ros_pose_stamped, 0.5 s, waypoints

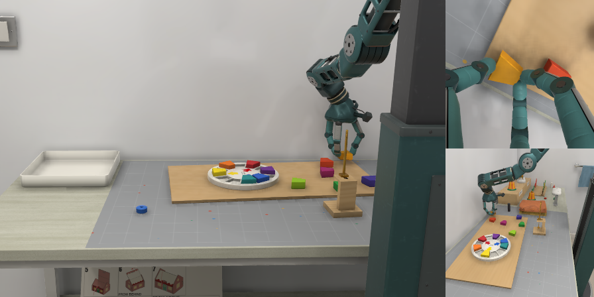R 534 30 48, 0 0 -100, -12 99 0, 24, tips 0 -42 153, 8 5 153, -8 5 153. Base. Camera -1004 432 497, 96 -4 -28, -3 -100 1
pose: {position: {x: 0.5343, y: 0.0296, z: 0.0484}, orientation: {x: 0.060, y: -0.998, z: -0.002, w: 0.001}}
gripper: {position: 0.0238}
thumb: {thumb_x: 0.0000, thumb_y: -0.0420, thumb_z: 0.1534}
index: {index_x: 0.0081, index_y: 0.0047, index_z: 0.1528}
middle: {middle_x: -0.0080, middle_y: 0.0046, middle_z: 0.1527}
base: {forward: 0.0000, left: 0.0000, turn_left: 0.000}

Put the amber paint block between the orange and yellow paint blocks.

pose: {position: {x: 0.5327, y: 0.0314, z: 0.0682}, orientation: {x: 0.049, y: -0.999, z: 0.001, w: -0.002}}
gripper: {position: 0.0089}
thumb: {thumb_x: 0.0000, thumb_y: -0.0280, thumb_z: 0.1504}
index: {index_x: 0.0015, index_y: 0.0009, index_z: 0.1490}
middle: {middle_x: -0.0014, middle_y: 0.0009, middle_z: 0.1490}
